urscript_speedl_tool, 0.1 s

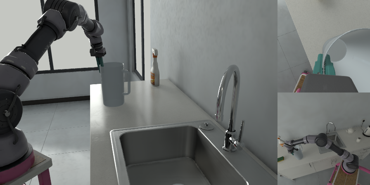R -227 337 1382, 7 98 20, 97 -2 -25, 3. Camera 539, -1 33 95, 100 2 0

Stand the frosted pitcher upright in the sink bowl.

speedl(in_tool([0.011, 0.002, -0.049, 0.00, 0.00, 0.00]), a=5)
rq_move(255)
